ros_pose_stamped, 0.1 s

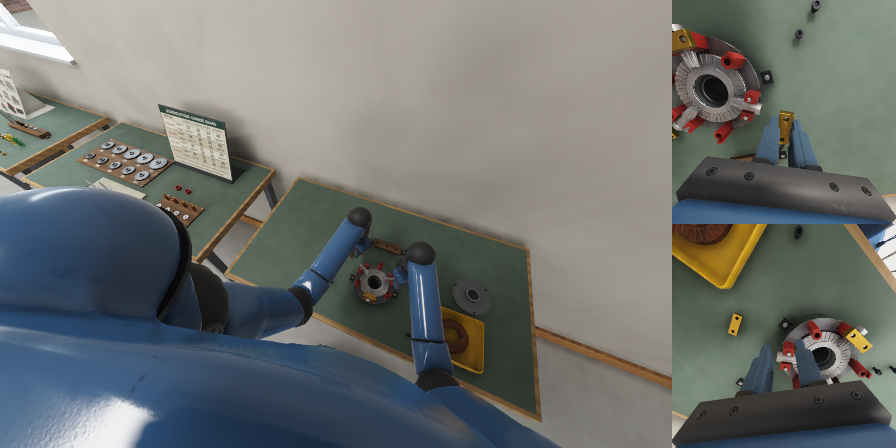R 458 -70 972, -1 1 -100, -77 64 1, 32. L 510 127 971, 0 0 -100, 38 92 0, 17. Base. Camera 97 29 1759, 53 23 -82, 40 -92 0
right_pose: {position: {x: 0.4584, y: -0.0702, z: 0.9720}, orientation: {x: 0.427, y: -0.904, z: -0.004, w: 0.002}}
right_gripper: {position: 0.0322}
left_pose: {position: {x: 0.5096, y: 0.1274, z: 0.9710}, orientation: {x: 0.196, y: 0.981, z: -0.001, w: 0.001}}
left_gripper: {position: 0.0172}
base: {forward: 0.0000, left: 0.0000, turn_left: 0.000}

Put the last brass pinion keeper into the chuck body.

right_pose: {position: {x: 0.4986, y: -0.1171, z: 0.9706}, orientation: {x: 0.255, y: -0.967, z: 0.000, w: 0.001}}
left_pose: {position: {x: 0.4895, y: 0.0891, z: 0.9736}, orientation: {x: 0.243, y: 0.970, z: -0.001, w: 0.001}}
left_gripper: {position: 0.0000}
base: {forward: 0.0001, left: -0.0002, turn_left: 0.000}
